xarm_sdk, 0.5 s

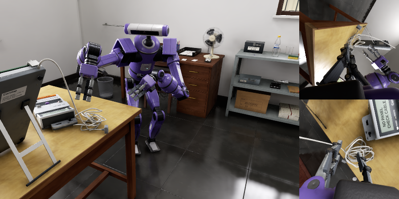R 736 -506 940, 34 -28 -90, -92 12 -38, 56. L 587 -220 857, 46 -80 -38, 72 10 68, 0. Camera 1815 -474 1376, -88 26 -40, 28 96 1
right.set_servo_cartesian([736.4, -505.7, 940.4, -157.1, -12.4, -102.6])
right.set_gripper_position(371)
left.set_servo_cartesian([587.3, -219.7, 856.8, 118.7, 38.7, 48.8])
left.set_gripper_position(0)

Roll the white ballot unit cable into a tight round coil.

right.set_servo_cartesian([736.1, -508.5, 930.3, -155.8, -2.4, -121.0])
left.set_servo_cartesian([587.3, -219.7, 856.9, 118.7, 38.7, 48.8])
